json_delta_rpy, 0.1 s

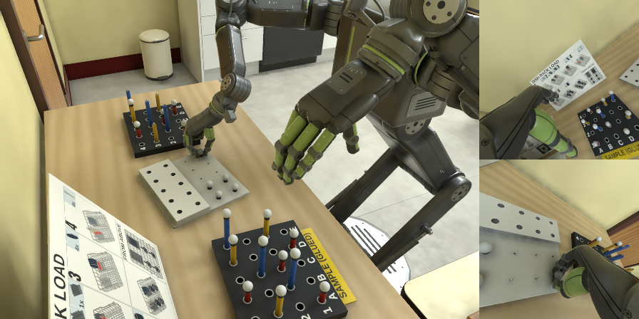R 509 -137 24, -1 0 -100, 94 -33 -1, 8, tips 15 37 124, 24 59 125, 6 59 125, -10 40 65, -21 39 59. L 477 370 359, 0 0 -100, -100 0 0, 96, tips 15 12 123, 21 -106 124, 4 -106 125, -13 -107 122, -28 -104 102. Base. Camera 736 717 678, -30 -73 -61, -93 38 0

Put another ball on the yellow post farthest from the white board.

{"right": {"position": {"x": -0.2, "y": 0.2, "z": 0.5}, "grip": 0.00, "ring": {"ring_x": 0.0, "ring_y": -0.2, "ring_z": -1.3}, "little": {"little_x": 0.1, "little_y": 0.2, "little_z": -1.3}}}
